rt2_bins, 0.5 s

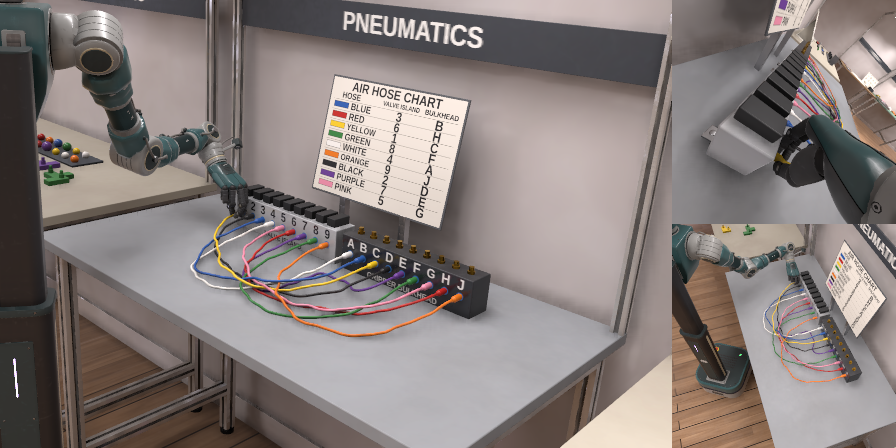R 430 -497 51, -7 -5 -100, -84 -53 9, 7, tips 15 35 124, 24 57 126, 7 56 126, -10 40 63, -21 39 57. Base. Camera -1549 -241 714, 91 -25 -32, -24 -97 6

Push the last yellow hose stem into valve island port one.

0 136 122 130 128 128 119 255 130 136 122 126 123 125 127 123 125 128 128 124 128 129 125 128 128 128
